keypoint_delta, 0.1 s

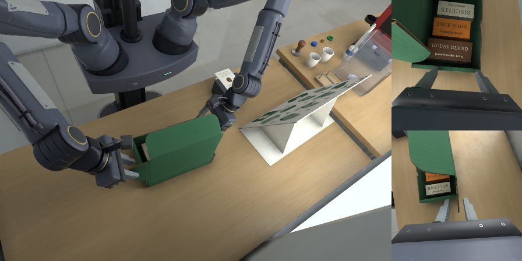R -81 622 235, 47 87 17, 34 0 -94, 30. L 141 732 445, -43 88 -20, -42 0 91, 86. Base. Camera 817, 13 85 50, 99 -15 0

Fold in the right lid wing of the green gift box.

R500499500500501499500501499 L500505500501501500501501500 B500500500
